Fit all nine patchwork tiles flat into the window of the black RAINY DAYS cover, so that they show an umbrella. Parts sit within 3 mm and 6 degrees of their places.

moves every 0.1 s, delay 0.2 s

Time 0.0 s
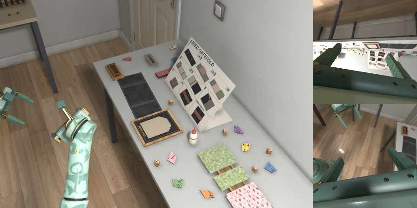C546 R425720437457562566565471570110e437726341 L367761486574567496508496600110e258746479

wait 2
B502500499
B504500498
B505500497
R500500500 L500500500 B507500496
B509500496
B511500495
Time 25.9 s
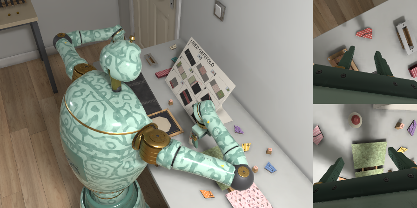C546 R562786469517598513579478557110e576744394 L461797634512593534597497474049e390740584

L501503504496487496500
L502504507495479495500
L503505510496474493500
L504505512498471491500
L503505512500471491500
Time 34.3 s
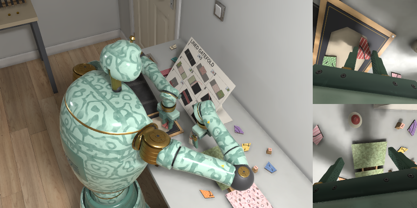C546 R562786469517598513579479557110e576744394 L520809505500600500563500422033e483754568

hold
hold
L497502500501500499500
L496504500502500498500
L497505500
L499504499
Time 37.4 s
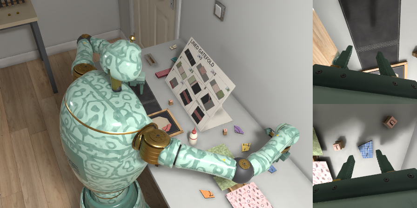C546 R635808447499600501580500560053e578747402 L478798556500600500600500492060e417747592

R500500500 L499500500
hold
R500501500
R501508501500501500500
R502515501
R501515501500501500500
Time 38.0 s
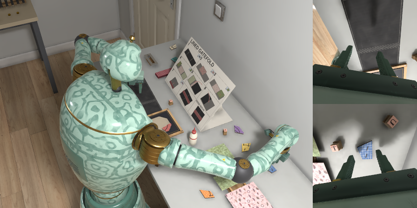C546 R636809448500600500580500560053e578748403 L477798557500600500600500493060e414747592

R500509501
R499505500
hold
R500501500
R500500500500500500480
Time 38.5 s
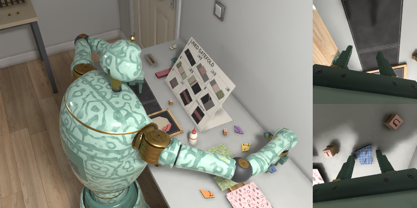C546 R636815448500600500581500559053e578751405 L477798557500600500600500493060e414747592

hold
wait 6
R499499500
hold
hold
hold
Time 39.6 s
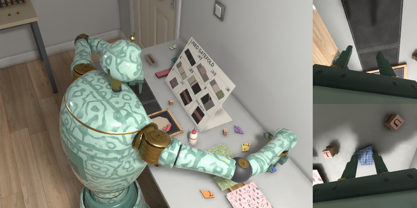C546 R636815448500600500581500559038e578751405 L477798557500600500600500493060e414747592

Re501494500
Re502489500
Re502487500
Re502488501
Re502487503
Re501487502
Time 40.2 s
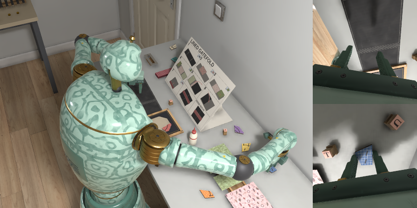C546 R636815448500600500581500559038e579747405 L477798557500600500600500493060e414747592

hold
hold
hold
hold
R499487500500502500500
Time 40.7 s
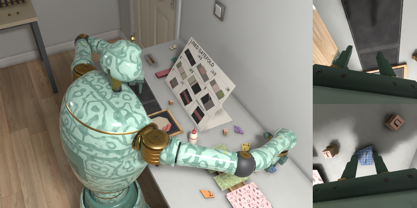C546 R636815448500600500581500559038e580743406 L477798557500600500600500493060e414747592

R499474500500504498500
R498461501502507494500
R496455502503511489500
R491456505504512486500
R486461507505511486500
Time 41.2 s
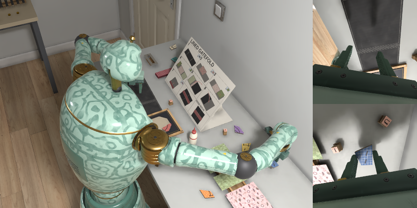C546 R636803449506600502585494552038e579738402 L477798557500600500600500493060e414747592

R479465510507511487500
R470468512508512488500
R459476515507513494500
R451485518507513500500
R447493519506514504500e499497498
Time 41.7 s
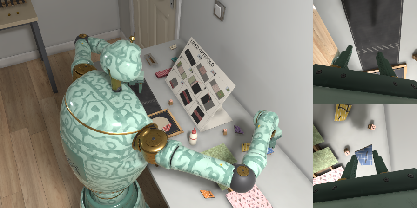C546 R624784454532594509590467530038e573733386 L477798557500600500600500493060e414747592

R445499518506514506500e501497503
R444501519506513507500e503498507
R444501519506513507500e505499511
R444501519504514509500e507497514
R444501519503514511500e509498521
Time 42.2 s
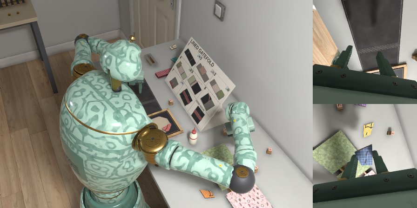C546 R596781464529595513596471502038e572732385 L477798557500600500600500493060e414747592

R443500518501514511500
R443501518500514511500
R443500519499514512500
R443501518497514512500
R443501517496514510500
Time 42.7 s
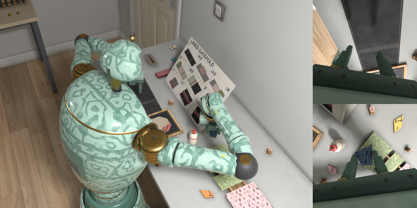C546 R567781475515598511596488476038e577731397 L477798557500600500600500493060e414747592

R443501517496515508500
R444500518497515506500
R444500518498514505500
R444501518499514504500
R444503519500515503500
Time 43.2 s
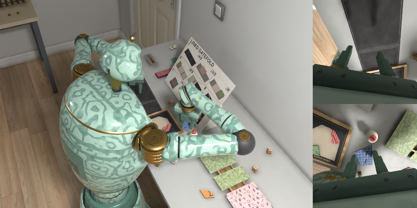C546 R538782484504600505587499451038e581733423 L477798557500600500600500493060e414747592

R445509519500515502500
R449517518500514502500
R455530515499514503500
R464540511498515502500
R476544506498514501500
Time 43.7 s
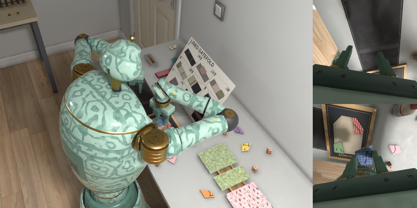C546 R511787494501600504571502430038e574740455 L477798557500600500600500493060e414747592

R486543503498512501500
R493533501499508501500
R497521500499504501500
R498510500
R499503500500500500500
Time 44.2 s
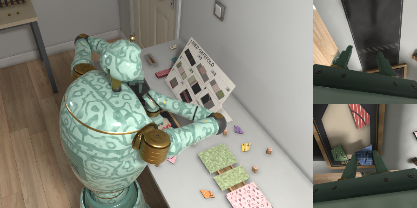C546 R502807497500600501555501416038e566756464 L477798557500600500600500493060e414747592

hold
hold
R500507500501500499500
R499513502
R499512502501500499500
R500506500
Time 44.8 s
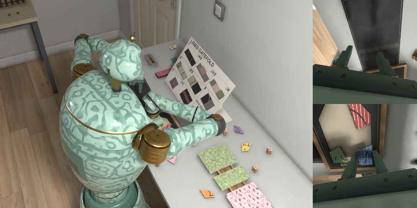C546 R502810497500600501554501416038e566758463 L477798557500600500600500493060e414747592

R500502498
R499500496
R499500497
hold
hold
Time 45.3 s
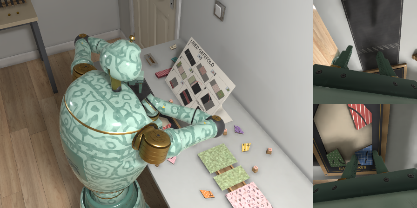C546 R501813497501600502554501416038e565760463 L477798557500600500600500493060e414747592

R499500499
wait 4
R500500499500500500510
R500500499500500500507
hold
R500500500
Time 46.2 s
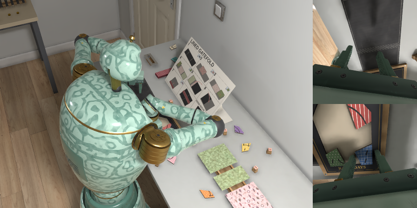C546 R501814497501600502555501416048e565760463 L477798557500600500600500493060e414747592

R500493500500501500512
R500482500
R501467500501503500500
R503454500502507501500
R508446500503509501500
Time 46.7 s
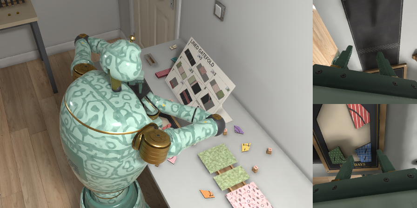C546 R501808497501600502553501415057e565758464 L477798557500600500600500493060e414747592

R512445499503509501500
R519448497503509500500
R527452494501509500500
R536459492500510500500
R544470490499510499500
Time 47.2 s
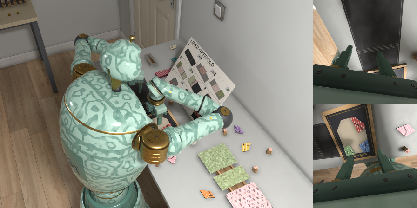C546 R508781496501600508539507408057e570743461 L477798557500600500600500493060e414747592

R551481489500509498500
R555490489501509498500
R556496489502510498500
R557499489503510496500
R558500489505510495500
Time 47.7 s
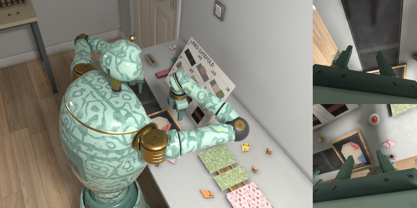C546 R533769490503600508523507403057e580733438 L477798557500600500600500493060e414747592

R558500489505510494500
R559500489505509493500
R559500491505509492500
R559500494505510492500
R560500498504510493500
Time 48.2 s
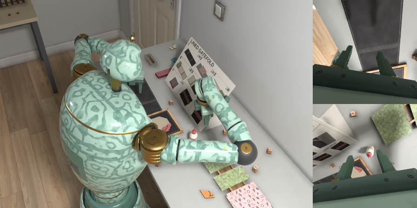C546 R563769484514598515508514401057e581733412 L477798557500600500600500493060e414747592

R559500505504510495500
R557500512503510496500
R553501521502509499500
R547503530500509503500
R539510532497509507500
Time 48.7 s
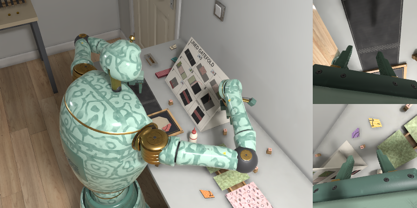C546 R594769486525595518491521403057e580734405 L477798557500600500600500493060e414747592

R530520530494508511500
R521532522492508513500
R514542514491509513500
R508549508493508510500
R503555503496506506500
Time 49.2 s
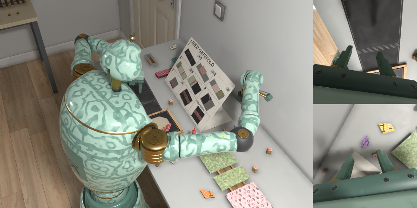C546 R610779500508600506474508404057e581735428 L477798557500600500600500493060e414747592

R501555500498504502500
R500551499
R499540500
R499527500
R500514499
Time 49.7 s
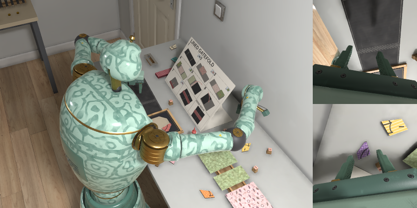C546 R612806502499600500466500406057e579747437 L477798557500600500600500493060e414747592

hold
R500501499
hold
hold
R497502505
R494505509500499500500
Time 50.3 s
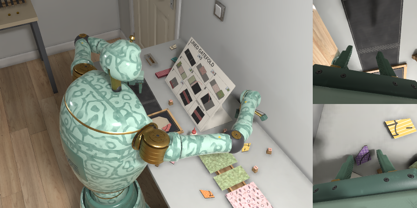C546 R612812502500600500466500406057e578752438 L477798557500600500600500493060e414747592

R495506507
R498506502
R500505499
R500503500
hold
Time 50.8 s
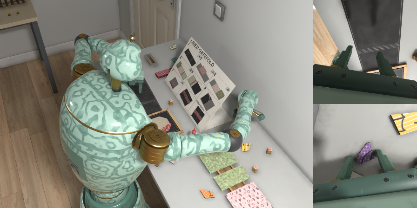C546 R610815504500600500467500406057e577753440 L477798557500600500600500493060e414747592

hold
R500499499500500500480
hold
hold
hold
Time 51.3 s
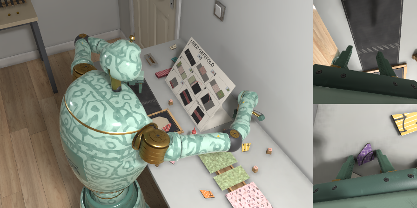C546 R610815504500600500467500406042e577753440 L477798557500600500600500493060e414747592

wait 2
R499488500
R500475500
R500460500
R500451500
R500446500
R499446499e502473501
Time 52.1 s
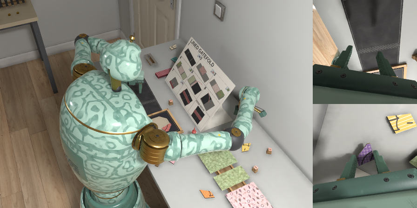C546 R611806504500600500467500406041e578748439 L477798557500600500600500493060e414747592

R499446499
R497448499500499499500
R485458493502496496500
R470471486505493493500
R462484483508491490500
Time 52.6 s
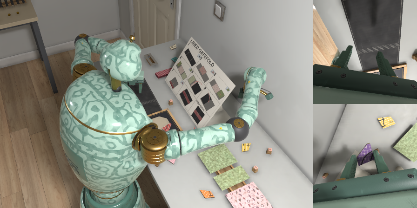C546 R610777504501600501467501406041e579733439 L477798557500600500600500493060e414747592

R460493484509491489500
R456498489510491489500
R452499494509491491500
R448500500505490496500
R446500506502490500500
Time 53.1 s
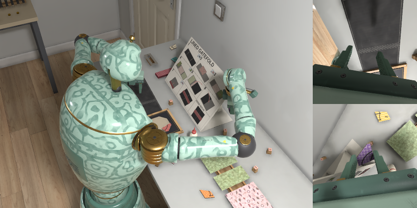C546 R591769498519597516483519403041e581734419 L477798557500600500600500493060e414747592

R445500512500490502500
R446500516500490502500
R447500519500490502500
R448500521501490503500
R448500522501489503500
